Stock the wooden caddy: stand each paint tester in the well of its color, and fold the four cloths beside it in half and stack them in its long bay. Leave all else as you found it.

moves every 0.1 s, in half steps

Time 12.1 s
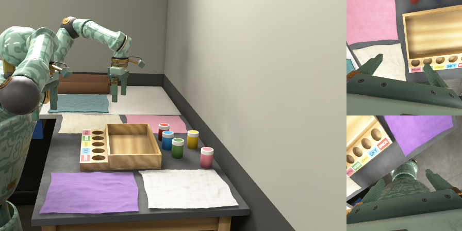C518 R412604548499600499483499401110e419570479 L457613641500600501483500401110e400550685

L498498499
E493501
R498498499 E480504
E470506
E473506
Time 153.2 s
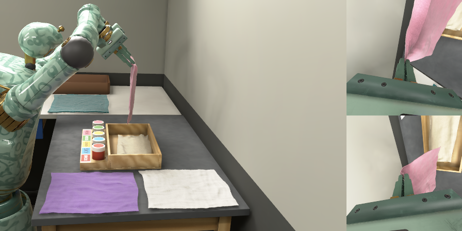C518 R472574615570570514431571487003e440552537 L464574663570571514431571487003e406562719

R504502426 L502500424
R504502426498500504500 L504502426500500502500
R504502426 L504504426498500504500
R504500428500500504500 L504502428
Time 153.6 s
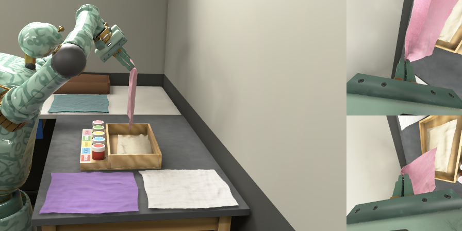C518 R474574599568572513430570486003e437556523 L465574647568572514429569486003e413557706

R501502434e491530445 L501502434500502502500
R501500440e496534454 L501500440500500502500
R503500446498502502500 L503500446
R503500452 L503500452
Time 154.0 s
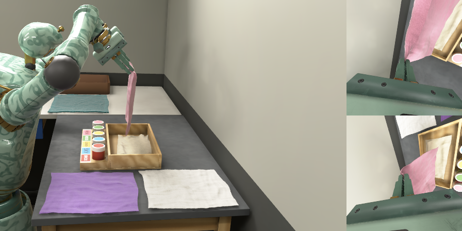C518 R474575586567573513428568486003e435562512 L466575634566573513428568486003e417555695

R500500460500500502500 L500500460498502500500
R500500466 L500500466
R501500472 L501500472500500502500
R501500476 L501500478
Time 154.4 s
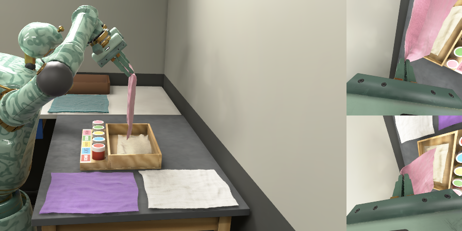C518 R475575578566574513428568486003e432566506 L466575627566574513427567486003e418554688

R499500484 L499500484
R499498490e502508496 L499500490
R498498496498500502500 L498498496
hold
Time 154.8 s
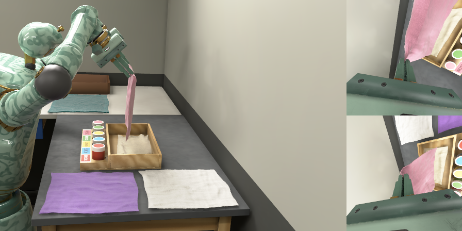C518 R475575576566574513427567486003e432567505 L467575624566574513427567486003e419554685

hold
hold
hold
hold
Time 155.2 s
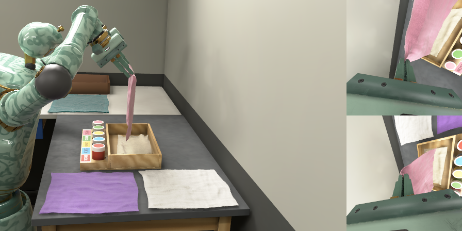C518 R475575576565575513427567485003e432567505 L466575624566574513427567486003e419554685

hold
hold
hold
R496502498 L496500498500500502500
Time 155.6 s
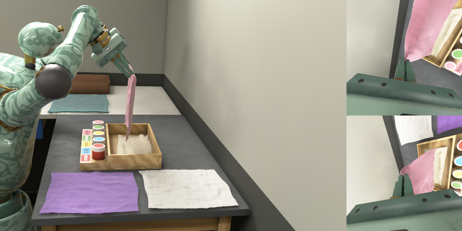C518 R475575576565575513427567485003e432567505 L466575624566574513427567486003e419554685

R492506498500500502500 L490504497
R486508497500500504500 L484506495500500504500
R482510497500500504500 L480508495498500506500
R478514495500500506500 L476510493498500508500
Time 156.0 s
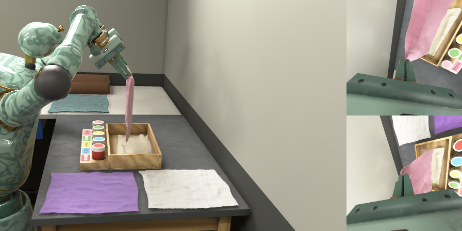C518 R473577575564576512426565485003e432567504 L464576623564576512425565486003e419554685

R476520493500500508500 L472512493497500510500
R472524493497500510500 L470516492499500512500
R470526492497500512500 L468522492497500514500
R472532493497500514500 L474532493497500516500
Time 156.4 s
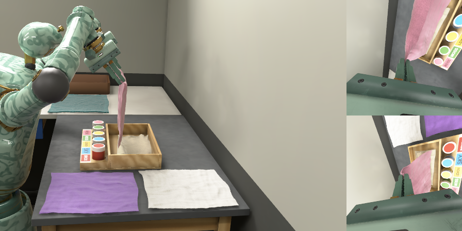C518 R468581574560579512422561485003e431569502 L459579622558580512421559485003e420555685

R478538495497500518500 L480538495497500518500
R482542497497500518500 L486542497497500518500
R486542499497500518500 L490542499497500516500
R494542500497500518500 L498540500497500516500
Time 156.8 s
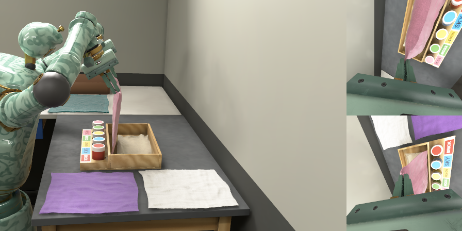C518 R464589573550586510416551484003e432572502 L455587621548587510414549484003e423559685

R504540500497500516500 L508536500497500514500
R516536503497500512500 L518534503497500512500
R522532505497500510500 L524530505497500510500
R526528505497500510500 L528528507497500510500
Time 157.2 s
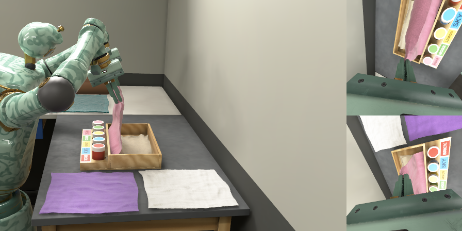C518 R466598573540591508410541483003e435574503 L458596622539592508410539483003e427565686

R528528505497500510500 L528526507498500508500
R530528506497500510500 L528526505498500508500
R530528506497500510500 L528528505498500508500
R528526505498500508500 L528528505497500510500
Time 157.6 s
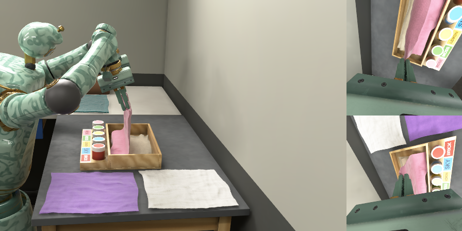C518 R473605575532594506407533482003e438577505 L464602623532594506407533482003e429570687

R528528505500500508500 L528526505497500510500
R528528505500500508500 L526526505500500508500
R528528503497500510500 L528526505500500508500
R528526505498500508500 L528526505498500508500
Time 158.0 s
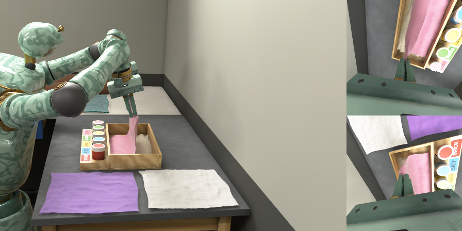C518 R479611576526596505405526481003e442579508 L471608624526596505405526482003e432574686

R530526506498500508500 L528526507498500508500
R528528505498500508500 L528526507498500508500
R528528505500500508500 L528528505500500508500
R528528505500500506500 L526528505500500506500
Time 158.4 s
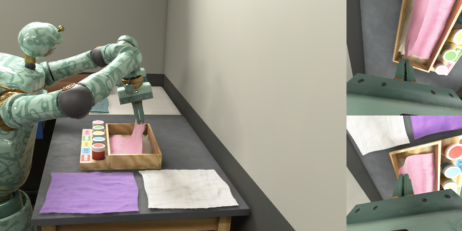C518 R485617577520598504404520481003e445581511 L477614626519598504404520481003e433578685

R528528503498500506500 L526526505498500506500
R526526505498500508500 L526524505498500506500
R524524505500500508500 L524524505498500506500
R522520503500500506500 L520520505500500506500
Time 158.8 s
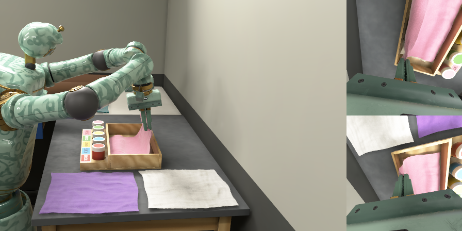C518 R491623578514599503403514481003e448583515 L482619626515599503403515481003e435582683

R518518503498500504500 L518516505500500506500
R514514503498500504500 L514512503500500504500
R512510503 L510512503
R508506500500500502500 L508508502500500502500
